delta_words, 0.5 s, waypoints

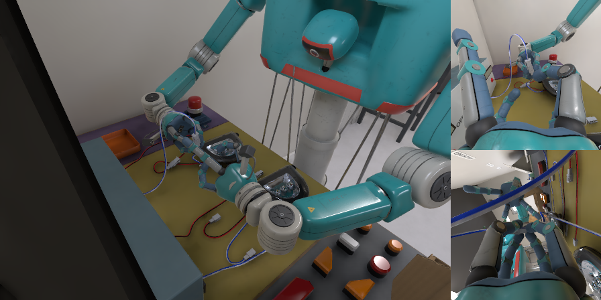R -58 402 517, 64 4 -76, 66 48 58, 10, tips 0 -16 124, 9 0 121, 0 8 121, -14 0 123. L -19 367 432, -56 -2 83, 63 -65 42, 32, tips 0 23 111, 93 0 112, 0 -23 111, -92 0 112. Base. Camera 1403, 2 63 78, 100 -3 0

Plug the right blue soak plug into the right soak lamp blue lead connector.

R left 20 down 19 away 6 tipnear 4 ccw 19 tipleft 24 close 10t500513494i490500494m500489494r516500492 L right 11 down 9 away 1 tipnear 5 ccw 7 tipright 16 open 1t500501500i505500495m500499500r495500496 B500500500
